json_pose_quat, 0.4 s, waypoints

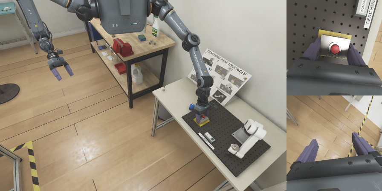R 275 -445 1090, 61 34 -72, 76 -51 40, 94. L 652 429 841, 36 11 -93, 29 -96 0, 70. Base. Camera 1140 -150 1752, -65 18 -74, 24 97 2
{"right": {"position": [0.275, -0.445, 1.090], "rotation": [0.019, 0.786, 0.493, 0.373], "gripper": 0.094}, "left": {"position": [0.652, 0.429, 0.841], "rotation": [0.027, -0.971, -0.142, -0.188], "gripper": 0.070}, "base": [0.000, 0.000, 0.000]}

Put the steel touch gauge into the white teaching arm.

{"right": {"position": [0.277, -0.445, 1.091]}, "left": {"position": [0.654, 0.428, 0.841], "rotation": [0.026, -0.972, -0.137, -0.190], "gripper": 0.083}}
